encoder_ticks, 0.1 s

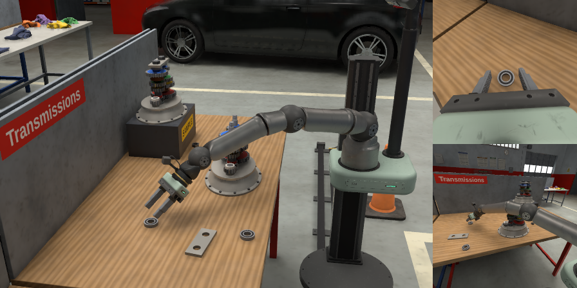R joints 49 68 -8 39 13 21 -7, 602 -697 53, 49 -61 -62, -78 -63 0, 61. Torso joints 429. Camera 1920 -252 863, -91 -16 -39, -17 99 -2
2600,2826,1959,2496,2197,2290,1974,61,429

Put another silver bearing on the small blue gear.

2602,2859,1957,2463,2197,2291,1978,61,429
